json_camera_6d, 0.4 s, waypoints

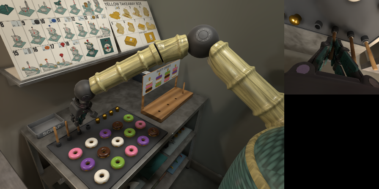R -319 126 883, -40 62 68, -63 36 -69, 9. Base. Camera 647, 4 -87 -49
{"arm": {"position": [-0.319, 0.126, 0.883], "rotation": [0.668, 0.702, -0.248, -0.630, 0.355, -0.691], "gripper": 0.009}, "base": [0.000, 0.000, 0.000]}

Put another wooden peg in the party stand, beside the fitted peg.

{"arm": {"position": [-0.319, 0.119, 0.879], "rotation": [0.667, 0.702, -0.248, -0.630, 0.355, -0.691], "gripper": 0.000}, "base": [0.000, 0.000, 0.000]}
